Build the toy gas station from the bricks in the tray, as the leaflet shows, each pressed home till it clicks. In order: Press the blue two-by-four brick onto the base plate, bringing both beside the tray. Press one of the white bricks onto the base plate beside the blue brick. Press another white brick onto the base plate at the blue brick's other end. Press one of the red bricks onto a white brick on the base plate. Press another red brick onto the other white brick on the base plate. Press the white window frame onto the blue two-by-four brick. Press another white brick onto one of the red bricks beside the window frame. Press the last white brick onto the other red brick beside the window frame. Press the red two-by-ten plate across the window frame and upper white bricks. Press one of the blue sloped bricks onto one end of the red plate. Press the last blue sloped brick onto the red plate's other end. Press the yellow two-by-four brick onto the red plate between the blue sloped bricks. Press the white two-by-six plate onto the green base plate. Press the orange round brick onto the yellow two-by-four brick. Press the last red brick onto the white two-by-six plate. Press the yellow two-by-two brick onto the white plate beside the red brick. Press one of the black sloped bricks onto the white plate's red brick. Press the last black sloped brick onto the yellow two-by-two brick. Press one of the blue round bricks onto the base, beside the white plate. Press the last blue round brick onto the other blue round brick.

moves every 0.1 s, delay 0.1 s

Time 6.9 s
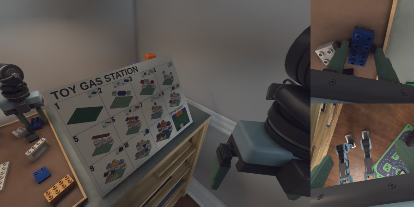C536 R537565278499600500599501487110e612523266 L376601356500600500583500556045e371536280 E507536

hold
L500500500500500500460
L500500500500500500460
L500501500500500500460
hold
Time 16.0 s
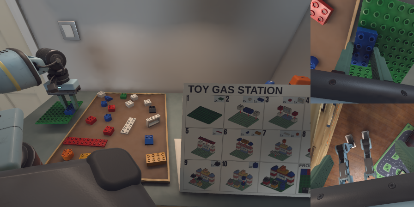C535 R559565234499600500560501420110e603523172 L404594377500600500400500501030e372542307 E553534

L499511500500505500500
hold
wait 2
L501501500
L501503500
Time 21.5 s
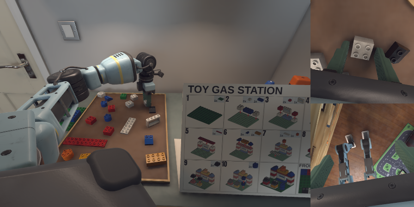C535 R559566234499600500560501420110e603523172 L487602402500600500537500407045e428552353 E553534

L500500500500499500460
L500500500500499500460
L500501500500500500460
L500501500500500500490
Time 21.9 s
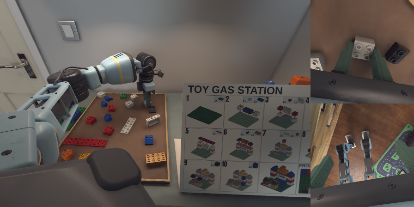C535 R559566234499600500560501420110e603523172 L487602402500600500538500407030e428552353 E553534

L500501500500500500490
L500501500500500500490
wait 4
L499487499500496500500
L494475497500490500500
L477473489500485500500
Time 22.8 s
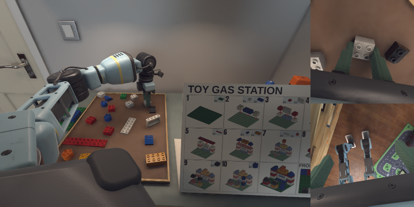C535 R559566234499600500560501420110e603523172 L487598401500600500542500409030e427551353 E553534

L460481480500483500500
L448489475500481500500
L443496472499481500500
L442499471499481500500
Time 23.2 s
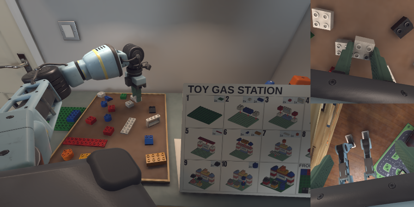C535 R559566234499600500560501420110e603523172 L469591393500600501564501423030e406547344 E553534

L442500471499481500500e448489463
L442500471499481500500
L442500471499481500500
L441500472500481500500
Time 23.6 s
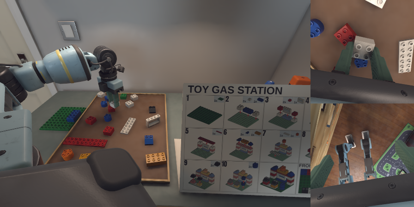C535 R559566234499600500560501420110e603523172 L444591381500600501583500444030e385541327 E553534

L442500472500481500500e465492450
L442500471500481500500e469495447
L444500472499482500500e475495449
L450501476499482500500e482497456
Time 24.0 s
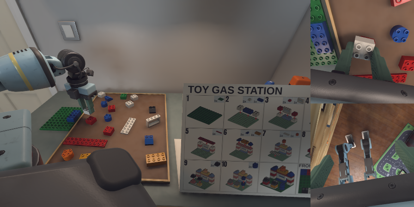C535 R559566234499600500560501420110e603523172 L419591369500600501595500470030e371538304 E553534

L459502480500482500500
L473505487500485500500
L485507493500490501500
L493506497500495501500
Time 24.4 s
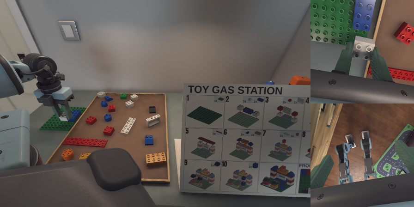C535 R559566234499600500560501420110e603523172 L404593361501600501600500493030e367537293 E553534

hold
hold
hold
L502505498
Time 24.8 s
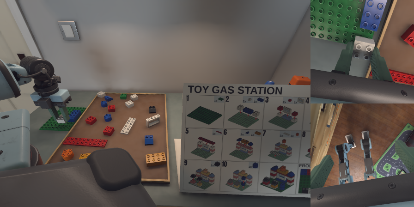C535 R559566234499600500560501420110e603523172 L403594361500600501600500496030e367537292 E553534

L503511495
L502514496
L500514499e499506499
L500511500
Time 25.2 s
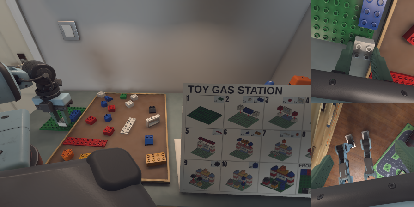C535 R559566234499600500560501420110e603523172 L403598359500600501600500496030e367539291 E553534

L500507500
L500504500
L500502500
L500502501
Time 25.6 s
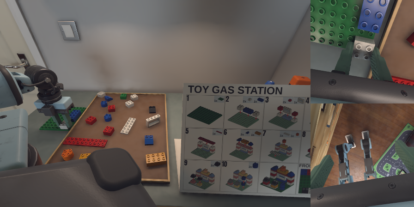C535 R559566234499600500560501420110e603523172 L403601359500600501600500496030e367539292 E553534

L501502502
L501503501
L502503498
L499504497
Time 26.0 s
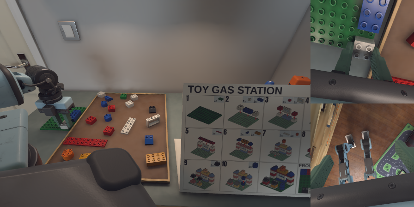C535 R559566234499600500560501420110e603523172 L403601360500600501600500496030e367539292 E553534

L497506498
L497510500
L499511501
L500508501
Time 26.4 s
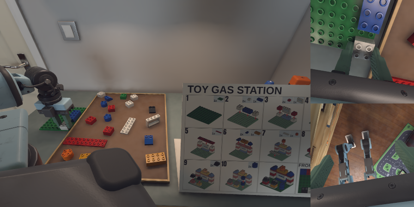C535 R559566235499600500560501420110e603523173 L403602360500600501600500495030e367539292 E553534

L500504501
L499503501
hold
hold
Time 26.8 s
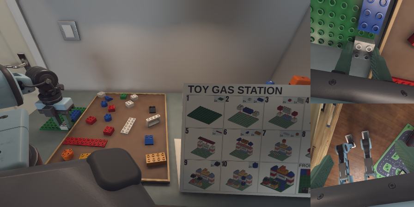C535 R559566234499600500560501420110e603523173 L403602359500600500600500496030e367539292 E553534

L500500500
hold
hold
hold
L500500500500500500510
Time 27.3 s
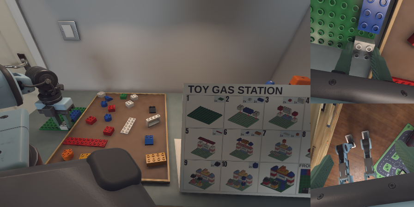C535 R559566234499600500560501420110e603523172 L403602359500600501600500496030e367539292 E553534

hold
hold
hold
L501500501
L502493503500495500500
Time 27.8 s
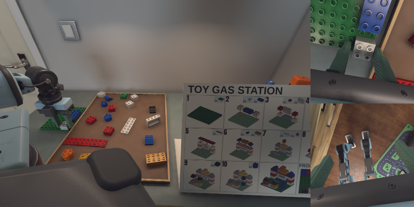C535 R559566234499600500560501420110e603523172 L403602359500600500600500496040e367539292 E553534

L503485508500488500506
L506485522500482500500
L509489538500478500500e511501535
L513493549500476500500e517504546
